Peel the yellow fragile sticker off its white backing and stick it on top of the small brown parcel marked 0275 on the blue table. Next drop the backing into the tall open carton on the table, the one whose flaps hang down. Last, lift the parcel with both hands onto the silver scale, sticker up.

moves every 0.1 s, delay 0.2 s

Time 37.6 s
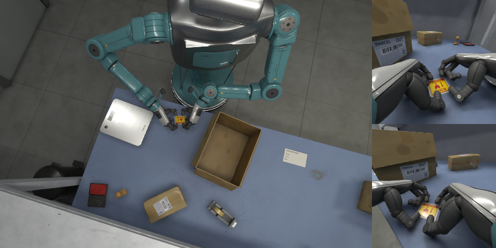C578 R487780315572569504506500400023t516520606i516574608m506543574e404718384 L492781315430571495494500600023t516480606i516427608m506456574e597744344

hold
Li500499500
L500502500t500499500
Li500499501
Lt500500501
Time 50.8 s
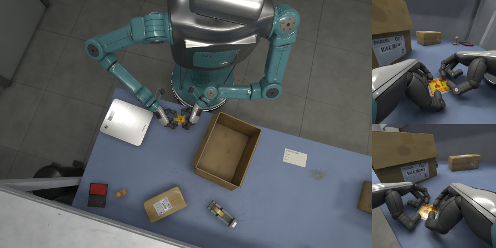C578 R487779315572569505507499400007t517530606i518561607m506544568e404717383 L492781316429570496495501600022t517479606i517428607m506456570e598744344

Rm500500505
hold
hold
R500501500
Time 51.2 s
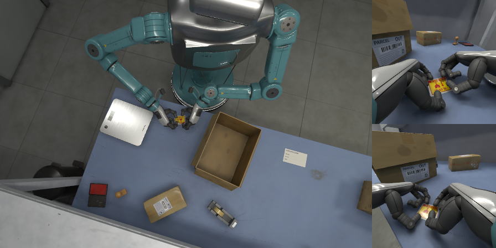C578 R487779315572569505507499400006t517532606i518562607m506543574e404717383 L492781316429570496495501600022t517479606i517428607m506456570e598744344

R500503500
R500503499
R500502499
R500502499
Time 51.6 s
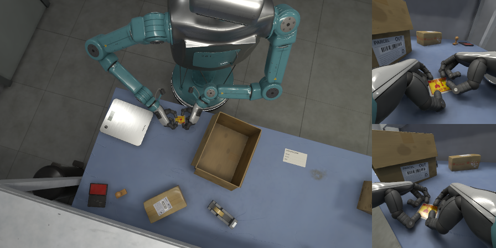C578 R487780315572569505507499400006t517532606i518562607m506544574e404717383 L492781316429570496495501600022t517479606i517428607m506456570e598744344

R500502499
R500501498
hold
hold
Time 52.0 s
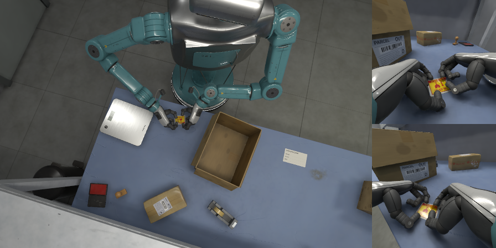C578 R487780314572569505507499400006t517532606i518562607m506544574e404718383 L492781316429570496495501600022t517479606i517428607m506456570e598744344

hold
Rt500502500i500498500
Rt500504500i500496500
Ri500495500
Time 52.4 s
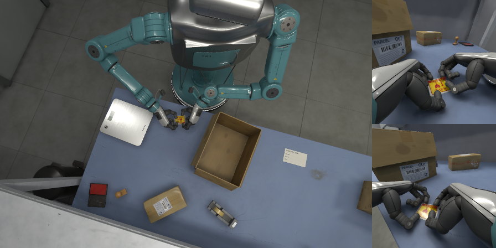C578 R487780314572569505507499400006t517532606i518562607m506544574e404718382 L492781316429570496495501600022t517479606i517428607m506456570e598744344

Rt500503500i500495500
Ri500495500
Rt500502500i501495500
Rt500502500i501495500
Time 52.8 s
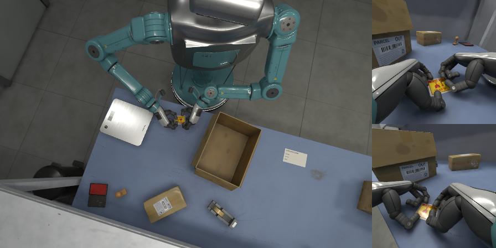C578 R487780314572569505507499400000t518536606i518557608m506544574e404718382 L492781316429570496495501600022t517479606i517428607m506456570e598744344

Rt500502501
Rt500500501i500499500
Rt500501498i500497498m500500499
Rt501504496i501494496m500500497
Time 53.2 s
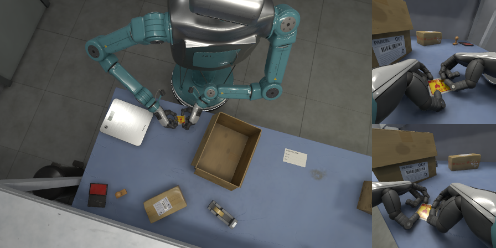C578 R487780314572569505507499400000t518537607i519553608m506544574e404718382 L492781316429570496495501600022t517479606i517428607m506456570e598744344

Rt501507495i502492494
Ri502492495m500500497
Rt500506498i500492496m500500497
Rm500500497
